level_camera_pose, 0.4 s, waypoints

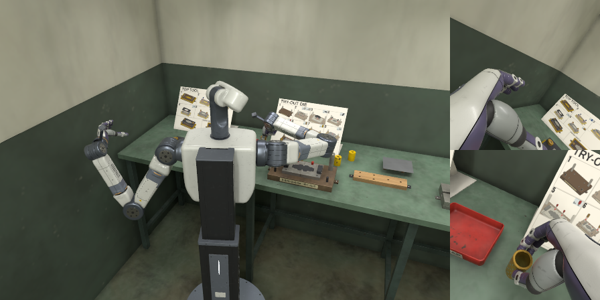R 204 948 1792, -26 95 18, 39 -7 92, 26, tips 15 25 124, 24 66 126, 6 66 125, -10 40 59, -21 39 54. L -535 721 1492, 56 23 79, 74 28 -61, 96, tips 15 12 123, 21 -106 124, 4 -106 125, -13 -107 122, -28 -104 102. Base. Camera 1075, -1 50 87, 100 3 0
R551737698474595518539493592026t500500500i500500500m500500500r500500500l500500500 L366680623556523579574528439096t500500500i500500500m500500500r500500500l500500500 B500500500

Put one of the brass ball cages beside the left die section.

R563720683474595518539493592011t504532488i498483495m499485494r500501498l500501498
